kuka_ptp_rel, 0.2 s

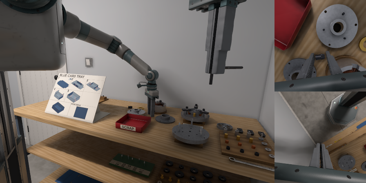R joints 115 71 -104 132 -78 92 -123, 426 -359 370, 0 0 -100, -6 100 0, 4. L joints 79 40 -117 85 83 -55 46, 617 306 16, 0 0 -100, 6 100 0, 40. Torso joints 897. Base. Camera 167 -599 390, 35 91 -21, 93 -36 1

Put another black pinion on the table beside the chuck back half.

R: GRIP(0.0)
L: PTP_REL {A1 0.90, A2 0.47, A3 0.20, A4 1.03, A5 0.25, A6 -0.91, A7 0.23}
